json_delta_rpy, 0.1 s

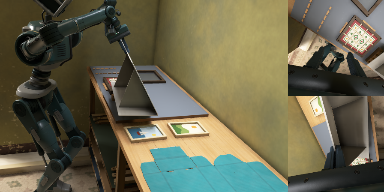R 518 -146 1217, 46 17 -87, -82 -31 -49, 3. L 289 320 1189, 0 1 -100, 77 -64 0, 59. Base. Camera 845 -1580 1590, -14 91 -38, 98 18 8

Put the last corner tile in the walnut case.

{"right": {"grip": 0.00}, "base": {"forward": 4.6, "left": -6.7, "turn_left": 3.1}}
